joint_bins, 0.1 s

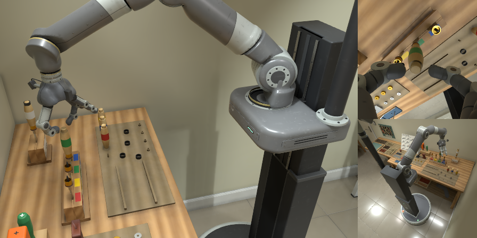R joints 19 46 8 73 -27 72 106, 705 -166 1104, -1 -1 -100, -72 -69 1, 35, tips 0 -30 157, 30 124 158, 0 28 160, -30 123 159. Torso joints 917. Base. Camera 631 819 1721, -26 -80 -54, -95 31 1

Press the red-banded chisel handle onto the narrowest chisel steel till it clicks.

135 124 131 134 126 127 125 58 128 128 128 128 128 128 128 128 128 128 128 128 128 128 128 128
